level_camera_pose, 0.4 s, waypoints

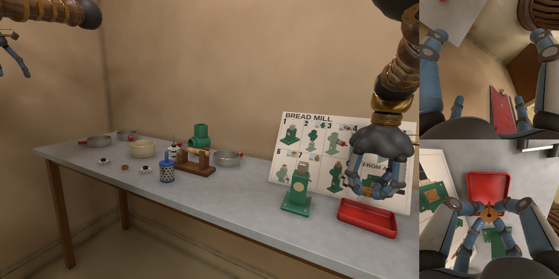R 447 266 511, -1 100 0, -99 -1 -17, 34, tips 0 -28 178, 28 0 177, 0 26 179, -26 0 178. L -889 -25 874, 0 100 0, 82 0 -58, 195, tips 0 110 179, 110 0 179, 0 -110 179, -110 0 179. Camera 365, 1 26 97, 100 -3 0
R612567378499600500401499483034t500500500i500500500m500500500r500500500 L278494469500600500582500442195t500500500i500500500m500500500r500500500

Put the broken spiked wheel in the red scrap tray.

R614574377499600500401499486020t500508496i496500498m498489495r510501495
